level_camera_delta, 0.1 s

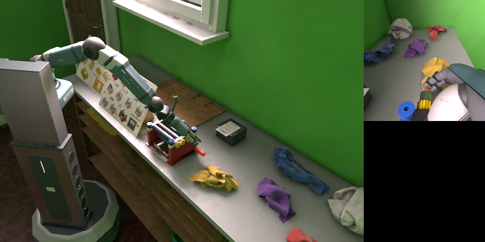R 73 905 1121, 57 73 39, 45 12 -89, 88, tips 15 -5 124, 21 98 125, 4 99 125. Base. Camera 1890, 1 59 80, 100 -2 0

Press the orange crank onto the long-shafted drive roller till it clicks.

R500497500500500500499t500500500i500500500m500500500 B500500500
